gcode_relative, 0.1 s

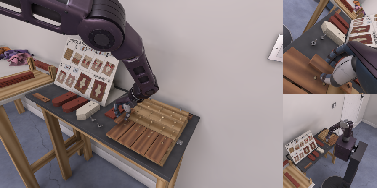R 413 -363 59, -2 1 -100, 19 98 0, 22, tips 13 22 104, 20 56 105, 5 57 105, -9 36 47, -18 36 43. Base. Camera -57 -604 475, 82 29 -50, 36 -93 6

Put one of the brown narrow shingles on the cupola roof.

G91 G1 X0.1 Y-0.4 Z-0.5 A0.0 B0.0 C0.0 S6.6
